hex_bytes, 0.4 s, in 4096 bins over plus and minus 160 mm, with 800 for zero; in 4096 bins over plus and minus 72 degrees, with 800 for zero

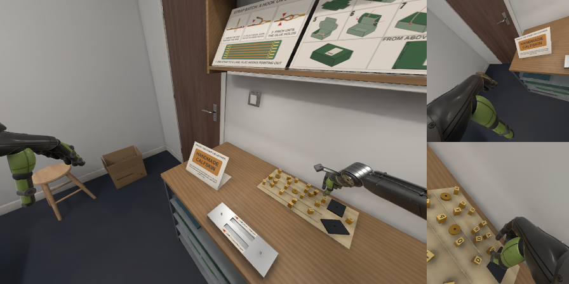R 521 532 458, 0 100 1, 48 0 88, 15, tips 15 26 124, 15 69 125, 6 43 73, -10 40 65, -21 39 59. L -353 233 236, 0 100 0, 1 0 -100, 96, tips 15 12 123, 21 -106 124, 4 -106 125, -13 -107 122, -28 -104 102. Base. Head 0 30. Camera 617, 0 51 86, 100 0 0

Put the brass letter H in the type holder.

53D65688680C7FD567C937FE7CD8067F482F80680080081680080081780580080C8088097FB800800800000800800800800800800800800800800800800800800800800800800800800
